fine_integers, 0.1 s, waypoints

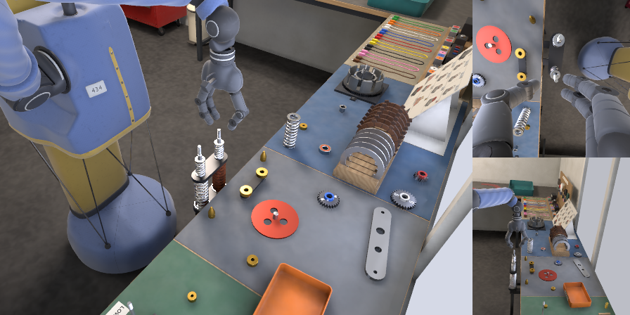R 650 -24 205, 1 0 -100, -100 0 -1, 41, tips 0 -32 177, 15 31 178, -15 31 178. Base. Camera 1088 -664 782, -38 63 -68, 84 54 3
65026,-2447,20498,-22193,22220,-113,4054,0,-3225,17650,1517,3100,17837,-1517,3058,17807,0,0,0

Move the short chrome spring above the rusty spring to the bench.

64217,-2159,10178,-22039,22454,10,4042,0,-3149,17644,1517,3108,17831,-1517,3064,17798,-49,15,-5
